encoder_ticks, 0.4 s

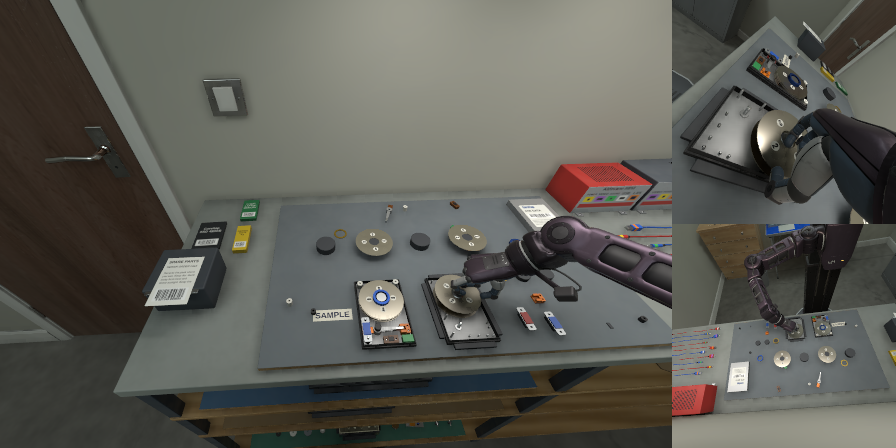R joints 77 74 -93 92 122 -57 -72, 438 -301 872, 0 0 -100, 25 97 0, 17, tips 14 18 91, 15 58 91, 5 38 52, -9 36 47, -18 35 43. Torso joints 642. Base. Camera 134 -7 1369, 73 -3 -68, -5 -100 0
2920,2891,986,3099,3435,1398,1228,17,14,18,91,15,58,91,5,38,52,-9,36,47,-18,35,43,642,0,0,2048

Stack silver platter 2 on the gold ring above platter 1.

2920,2891,986,3100,3435,1399,1228,19,13,16,91,15,60,91,5,38,52,-9,36,46,-18,34,43,642,0,0,2048
